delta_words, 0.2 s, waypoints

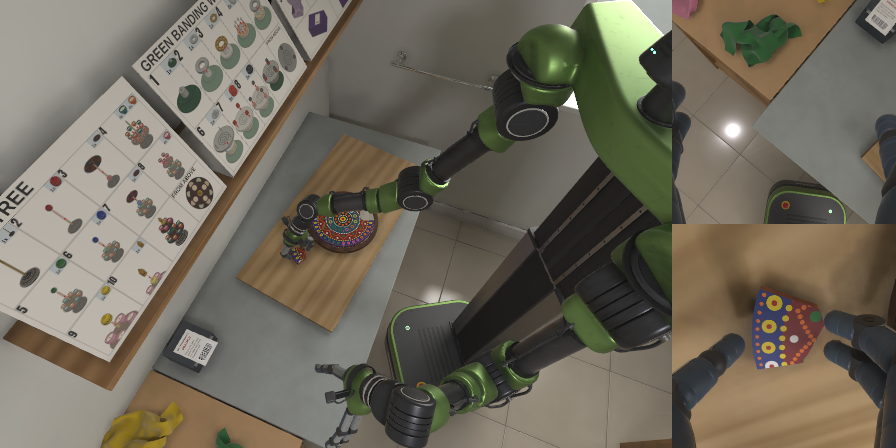R -133 1313 672, 0 100 0, 79 0 61, 55, tips 0 -36 146, 12 36 147, -12 36 147. L -14 922 113, -56 82 -13, -22 0 98, 126, tips 0 75 145, 12 -74 147, -12 -74 147. Base. Camera 1357, 0 86 51, 100 0 0

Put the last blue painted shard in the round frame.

R down 5 away 1 tipaway 0 close 9t500505500i500495500m500495500 L right 0 tipaway 0 B500500500
